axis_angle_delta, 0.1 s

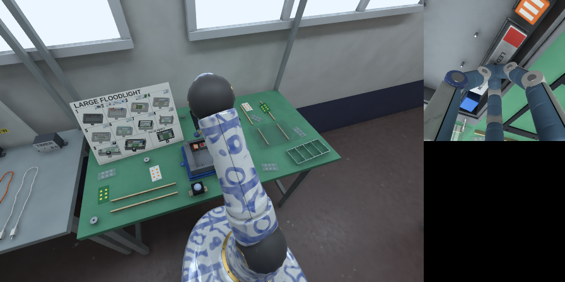R 552 -33 866, 0 0 -100, 100 1 0, 0, tips 0 -5 146, 5 4 145, -5 3 146. Base. Camera 10 129 1538, 61 -19 -77, -29 -96 0

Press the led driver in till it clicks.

position: 0.2 -0.1 0.6; rotation: 0.60 0.80 0.02 0.3; gripper: 5.9; thumb: 0.0 3.6 -3.1; index: -3.8 -2.3 -4.5; middle: 4.1 -2.4 -4.9
base: 0.0 0.0 0.0
